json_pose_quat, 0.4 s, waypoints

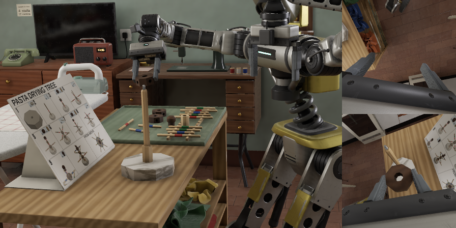R 479 -110 1077, 35 58 -74, 79 -60 -10, 57. L 300 345 1135, 0 0 -100, -42 91 0, 110. Base. Camera 1076 1549 1391, -37 -90 -24, -92 39 -4
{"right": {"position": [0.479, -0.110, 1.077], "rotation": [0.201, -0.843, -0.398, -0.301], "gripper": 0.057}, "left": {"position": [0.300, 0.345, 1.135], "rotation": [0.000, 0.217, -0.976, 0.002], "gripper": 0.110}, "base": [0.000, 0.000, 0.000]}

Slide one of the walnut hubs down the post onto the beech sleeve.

{"right": {"position": [0.482, -0.087, 1.098], "rotation": [0.219, -0.774, -0.470, -0.363], "gripper": 0.047}}
